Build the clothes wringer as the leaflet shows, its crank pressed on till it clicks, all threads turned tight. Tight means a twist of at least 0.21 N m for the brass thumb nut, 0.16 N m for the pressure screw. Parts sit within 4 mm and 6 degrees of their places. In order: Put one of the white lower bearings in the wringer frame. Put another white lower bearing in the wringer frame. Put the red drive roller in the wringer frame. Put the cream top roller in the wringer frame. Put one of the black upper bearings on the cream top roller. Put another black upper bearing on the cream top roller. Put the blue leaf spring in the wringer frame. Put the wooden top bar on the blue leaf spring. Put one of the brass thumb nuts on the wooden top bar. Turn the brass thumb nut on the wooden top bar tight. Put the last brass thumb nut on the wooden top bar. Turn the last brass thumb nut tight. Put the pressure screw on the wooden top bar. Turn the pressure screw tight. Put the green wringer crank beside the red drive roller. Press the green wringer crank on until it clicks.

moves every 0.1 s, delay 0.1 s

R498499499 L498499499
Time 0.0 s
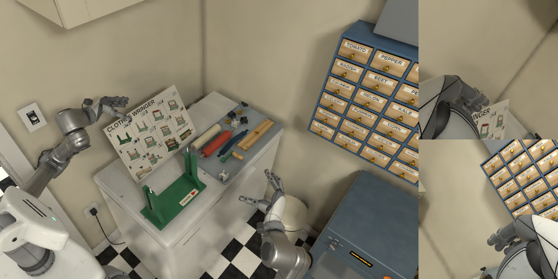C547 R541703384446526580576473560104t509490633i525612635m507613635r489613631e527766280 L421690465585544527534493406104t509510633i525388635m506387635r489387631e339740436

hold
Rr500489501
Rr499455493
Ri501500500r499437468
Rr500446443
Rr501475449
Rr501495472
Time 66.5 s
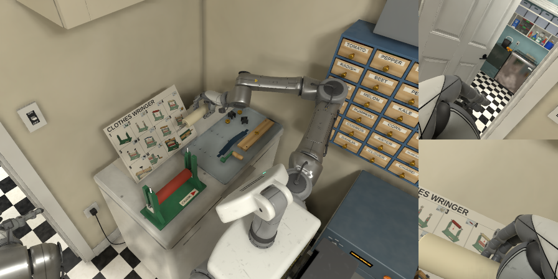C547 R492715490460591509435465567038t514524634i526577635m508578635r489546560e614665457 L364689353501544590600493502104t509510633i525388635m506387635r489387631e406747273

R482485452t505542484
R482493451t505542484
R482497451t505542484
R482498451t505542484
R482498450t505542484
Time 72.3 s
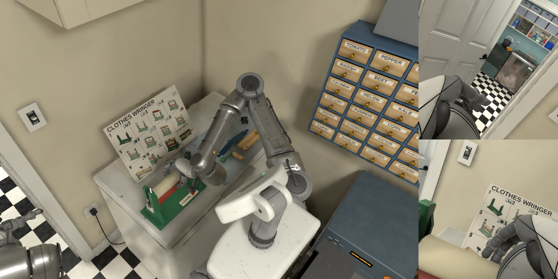C547 R465744420459591508435465567050t513517634i526584635m507584636r489544570e540665464 L364690352501544590600493502104t509510633i525388635m506387635r489387631e406747273

hold
R504488498t500498500i500503500m500503500
R506476496r500500501
R506467495500501499500
R505462497500502498500
R503454499501504497500t500499500e518465487
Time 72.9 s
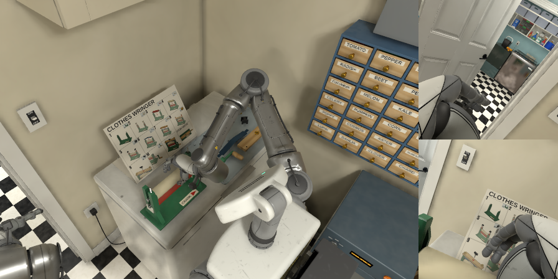C547 R467733418460591508435466568055t513516634i526586635m507587636r489544571e546656461 L364690352501544590600493502104t509510633i525388635m506387635r489387631e406747273

R504450504501506495500e523465486
R512458517500507494500e536477494
R522471532500507493500e548491503
R528485542500506494500e551502506
R530495546500506495500
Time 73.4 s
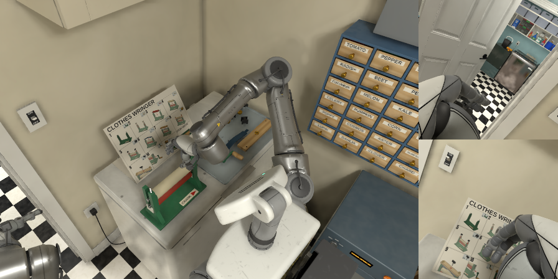C547 R474713428471595513440471575056t513515634i526586635m507587636r489544572e567646459 L364690352501544590600493502104t509510633i525388635m506387635r489387631e406747273

R530499546500506495500
R530499544500506494500
R530501544500507494500
R530503545500507495500e538512498
R530507545500506495500
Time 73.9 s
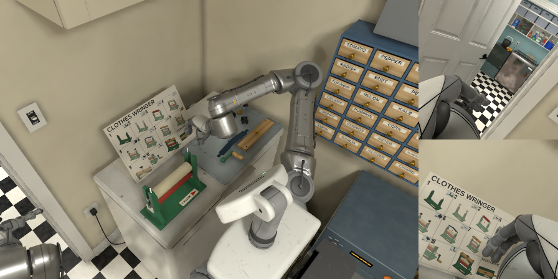C547 R490713453483597515447478582056t513515634i526586635m507587636r489544572e593653460 L364690352501544590600493502104t509510633i525388635m506387635r489387631e406747273

R530511544500506494500
R529515543500506494500
R527518542500506495500
R527520541499506495500
R527521541499506495500
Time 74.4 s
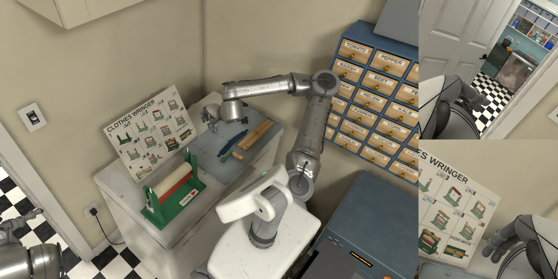C547 R506722478494599515454484587056t513515634i526586635m507587636r489544572e607661459 L364690352501544590600493502104t509510633i525388635m506387635r489387631e406747273

R527522541499506495500e510508498
R527523541499506495500e507506499
R527521540500506495500
R527521540500507495500
R527522540499506495500
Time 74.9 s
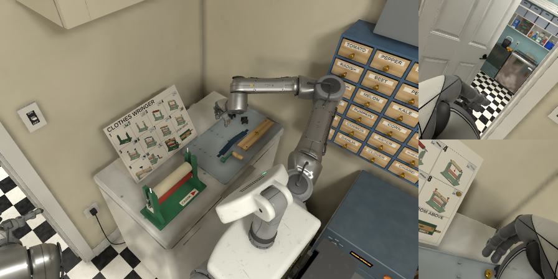C547 R521734501506599512463491592056t513515634i526586635m507587636r489544572e612666459 L364690352501544590600493502104t509510633i525388635m506387635r489387631e406747273

R526522541499506495500
R526522541500506496500
R526522540500506496500
R527522540500506495500e488506508
R526522540500506495500e485506509
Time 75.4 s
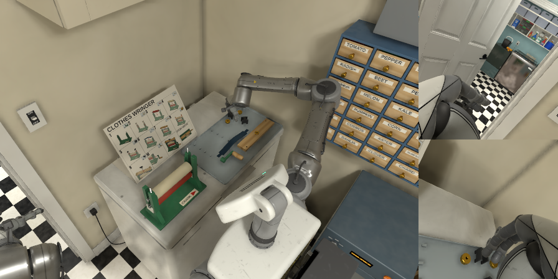C547 R536747524517598508473497596056t513515634i526586635m507587636r489544572e610670461 L364690352501544590600493502104t509510633i525388635m506387635r489387631e406747273

R524520539500505495500e484508510
R522519535500505496500
R517514526500504497500
R512509517500503498500
R505503508
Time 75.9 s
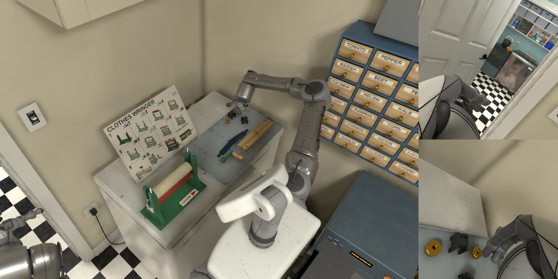C547 R548758542525597504482500598056t513515634i526586635m507587636r489544572e603674465 L364690353501544590600493502104t509510633i525388635m506387635r489387631e406747273

hold
hold
hold
hold
hold
